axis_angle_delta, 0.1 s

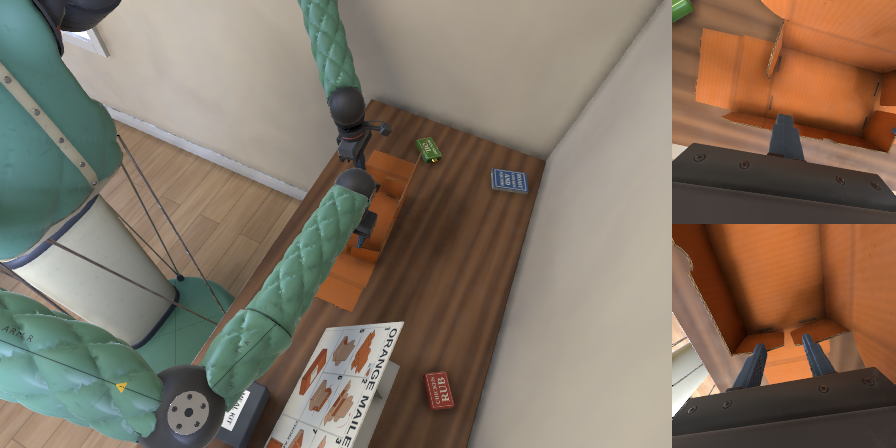R 571 328 940, 0 0 -100, 100 7 0, 50. L 507 527 971, 27 2 -96, 7 -100 0, 0. Base. Camera 748 -140 1801, -22 48 -85, 88 46 3

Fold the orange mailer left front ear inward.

right position: 0.2 -0.1 -0.7; rotation: 0.13 0.98 -0.13 0.2; gripper: 5.1
left position: -3.1 3.6 0.1; rotation: -0.65 0.76 -0.09 5.6; gripper: 0.0
base: 0.0 0.0 0.0
